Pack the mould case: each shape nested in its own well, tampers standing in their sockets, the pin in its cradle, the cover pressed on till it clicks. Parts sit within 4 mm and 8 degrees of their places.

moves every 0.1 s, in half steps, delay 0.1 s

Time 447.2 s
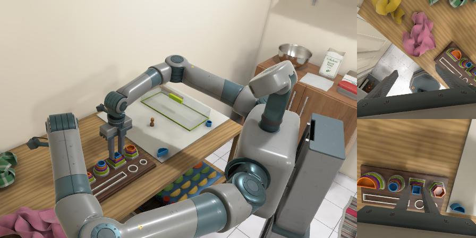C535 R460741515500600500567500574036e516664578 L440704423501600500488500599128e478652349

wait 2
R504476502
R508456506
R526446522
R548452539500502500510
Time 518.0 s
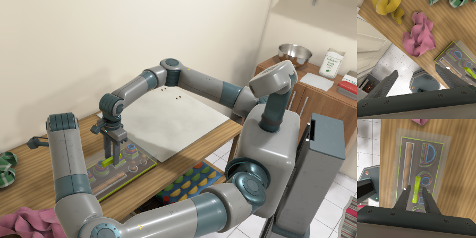C535 R458735501499600500426500568040e511664567 L440704423501600500488500599128e478652349

R503498500
R503486500
R501470501e499478493
R501444501
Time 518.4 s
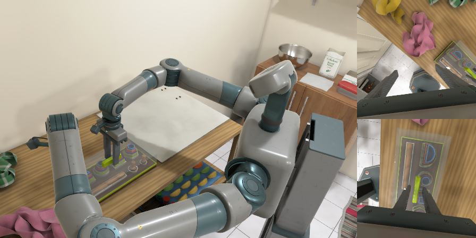C535 R458734500500600500426500568040e511664567 L440704423501600500488500599128e478652349

R503422500
R503412500
R503414500
R504432502
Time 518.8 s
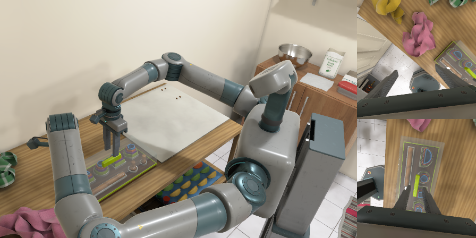C535 R457722500499600500426500568040e512656567 L440704423501600500488500599128e478652349

R504452502
R504474502
R501488501
R501494501
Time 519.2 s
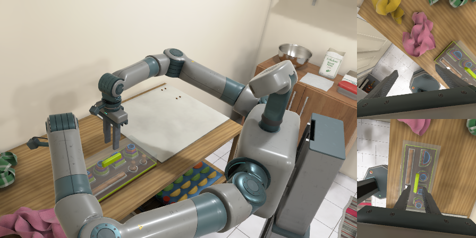C535 R458714500500600500426500568040e512652566 L440704423501600500488500599128e478652349

hold
hold
hold
hold
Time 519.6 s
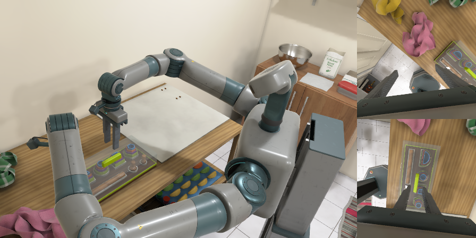C535 R458714500500600500426500567040e512651566 L440704423501600500488500599128e478652349

hold
hold
hold
hold
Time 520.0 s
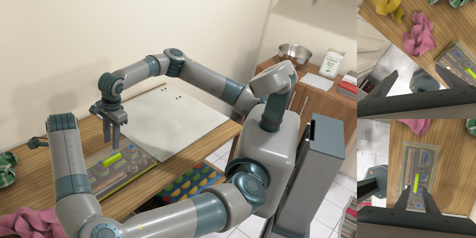C535 R458714500500600500426500568040e512651566 L440704423501600500488500599128e478652349

done
